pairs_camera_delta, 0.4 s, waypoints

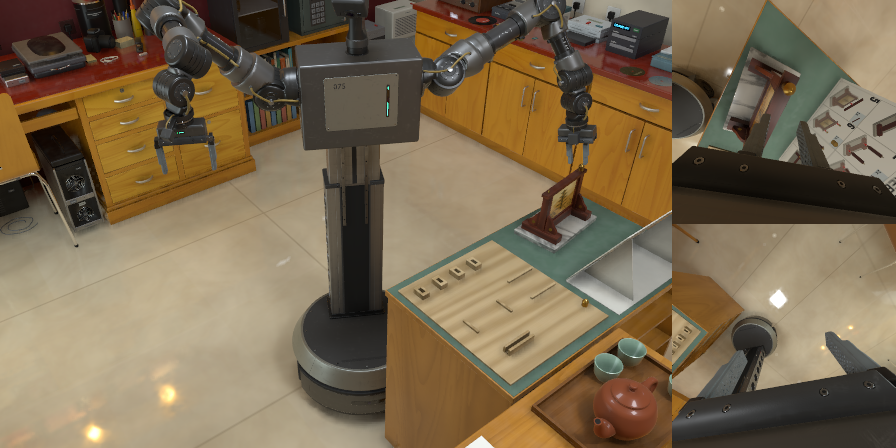R -364 -143 1546, 3 81 59, -99 9 -7, 110. L 806 -213 2074, 21 85 48, 80 13 -59, 38. Base. Camera 1332, -3 -81 -59

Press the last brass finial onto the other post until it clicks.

R: position x=+0 y=+0 z=+0 | L: position x=-2 y=+12 z=-12 rotation rx=+11.6 ry=+26.3 rz=+16.4 | base forward=+0 left=+0 turn_left=+0.0
